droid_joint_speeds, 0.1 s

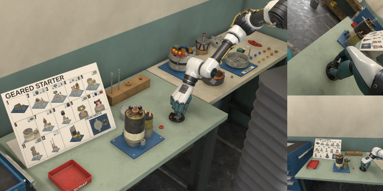R joints -41 55 111 50 -26 -9, 268 -396 38, 0 0 -100, 92 40 0, 10, tips 15 29 124, 15 65 126, 7 43 74, -10 41 66, -21 39 60. Torso joints 449. Base. Camera 1197 760 1107, -44 -71 -56, -86 50 5

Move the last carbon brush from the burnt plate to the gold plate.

[0.12, -0.17, -0.08, 0.07, -0.11, -0.23, 0.90, 0.000, 0.000, 0.000, 0.000, 0.000, 0.000, 0.000, 0.000, 0.000, 0.000, 0.000, 0.000, 0.000, 0.000, 0.000, 0.000, 0.000, 0.000, 0.00]
